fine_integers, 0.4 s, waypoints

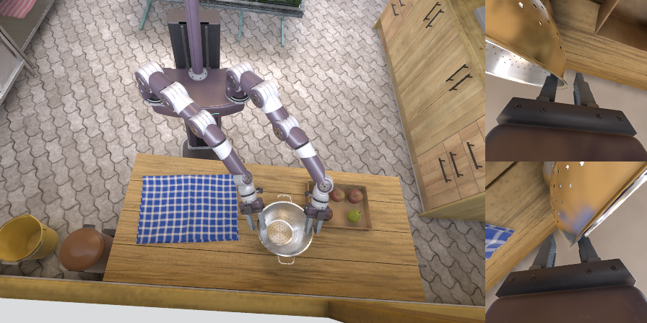R 670 232 117, 82 27 -51, 8 82 56, 42. L 703 462 119, 70 -15 -70, 12 99 -9, 33. Camera 868 51 1208, -42 12 -90, 9 99 9
67010,23244,11710,4316,21195,6083,4238,70297,46183,11859,959,23545,-1697,3265

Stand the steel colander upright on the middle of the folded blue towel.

67011,23214,11732,4286,21208,6051,3241,70261,46131,11850,946,23585,-1726,2265
